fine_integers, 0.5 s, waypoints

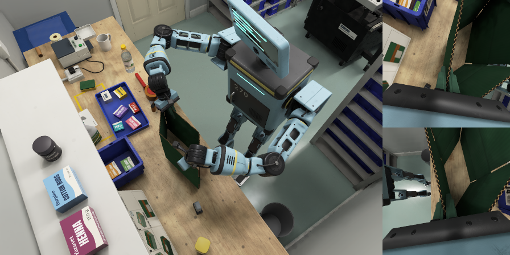R 434 -181 247, -2 42 -91, 100 3 -1, 3. L 554 42 255, 1 -37 -93, -100 -2 -1, 3. Base. Camera 824 422 1398, -31 -37 -87, -75 67 -2
43365,-18091,24697,-19499,-19979,-4265,316,55405,4157,25512,20364,-19956,3999,333,0,0,0

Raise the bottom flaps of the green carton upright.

40531,-13069,24184,-20026,-19654,-4429,30,58601,-1836,24864,19949,-20218,3752,33,13,-8,-3
